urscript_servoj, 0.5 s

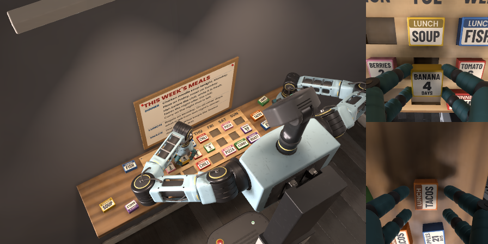R joints 31 80 -52 115 -107 76 36, 381 -358 46, 0 1 -100, -100 3 0, 45, tips 19 -31 130, 19 30 131, -19 30 131, -19 -30 131. L joints 57 56 -77 117 -112 85 -31, 398 201 54, 0 1 -100, -1 -100 -1, 36, tips 19 26 130, 19 -26 131, -19 -26 131, -19 26 131. Torso joints 814. Base. Camera -304 565 1461, 51 -27 -82, -50 -87 -3
servoj([0.5372, 1.3890, -0.8992, 2.0130, -1.8675, 1.3186, 0.6328]) # right
rq_move(153) # right
set_thumb([0.019, -0.031, 0.130]) # right
set_index([0.019, 0.030, 0.131]) # right
set_middle([-0.019, 0.030, 0.131]) # right
set_ring([-0.019, -0.030, 0.131]) # right
servoj([1.0024, 0.9816, -1.3491, 2.0388, -1.9628, 1.4861, -0.5380]) # left
rq_move(173) # left
set_thumb([0.019, 0.026, 0.130]) # left
set_index([0.019, -0.026, 0.131]) # left
set_middle([-0.019, -0.026, 0.131]) # left
set_ring([-0.019, 0.026, 0.131]) # left
set_torso([0.814])
set_base([0.000, 0.000, 0.0000])

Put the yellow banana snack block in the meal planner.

servoj([0.5349, 1.3882, -0.9002, 2.0090, -1.8675, 1.3151, 0.6346]) # right
servoj([0.9983, 0.9843, -1.3499, 2.0394, -1.9666, 1.4775, -0.5393]) # left
rq_move(206) # left
set_thumb([0.019, 0.011, 0.126]) # left
set_index([0.019, -0.002, 0.122]) # left
set_middle([-0.019, -0.002, 0.122]) # left
set_ring([-0.019, 0.003, 0.122]) # left
